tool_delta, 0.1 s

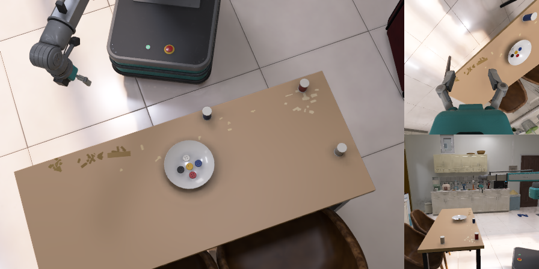R -385 1622 699, 26 97 3, 92 -24 -30, 59. Camera 2656, 0 95 31, 100 1 0

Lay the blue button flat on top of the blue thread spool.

R495534500487506511488
